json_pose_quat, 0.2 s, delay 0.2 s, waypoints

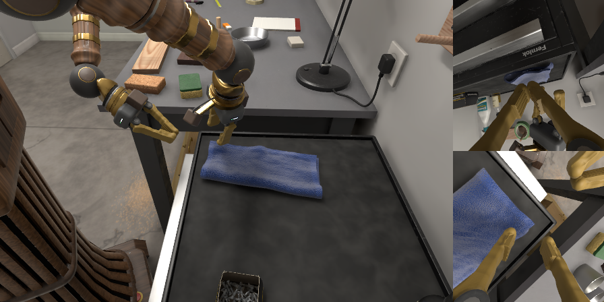R 565 -122 944, -2 35 -94, -5 93 35, 40. L 459 -84 936, 66 -49 -57, 60 80 0, 0. Camera 385 -606 1353, 28 68 -68, 92 -39 -2
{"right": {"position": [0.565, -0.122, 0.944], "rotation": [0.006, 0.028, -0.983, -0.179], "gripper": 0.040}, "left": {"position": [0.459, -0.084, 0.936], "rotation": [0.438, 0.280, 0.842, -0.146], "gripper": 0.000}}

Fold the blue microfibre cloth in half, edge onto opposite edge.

{"right": {"position": [0.566, -0.138, 0.955], "rotation": [-0.001, 0.028, -0.999, -0.025], "gripper": 0.015}}
